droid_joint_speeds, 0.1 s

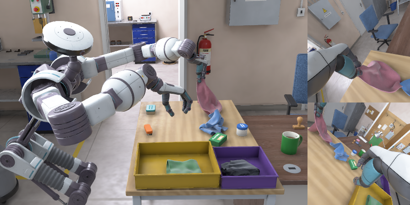R joints 143 64 -95 129 62 -64 59, 696 -185 195, 20 5 -98, 95 24 21, 42, tips 21 27 153, 30 89 155, 6 89 154. L joints 133 42 -84 94 54 -109 96, 862 276 201, 5 7 -100, -59 -80 -8, 0, tips 20 -47 154, 31 -64 155, 6 -64 154. Torso joints 277. Base. Camera 621 -1490 757, -3 93 -37, 100 2 -3

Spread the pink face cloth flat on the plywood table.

[0.00, 0.00, 0.00, 0.00, 0.00, 0.00, 0.00, 0.65, 0.000, 0.000, 0.000, 0.000, 0.000, 0.000, 0.000, 0.000, 0.000, 0.09, -0.03, -0.10, 0.00, 0.09, -0.09, 0.21, 1.00, 0.000, 0.000, 0.000, 0.000, 0.000, 0.000, 0.000, 0.000, 0.000, -0.002, 0.000, 0.000, 0.00]
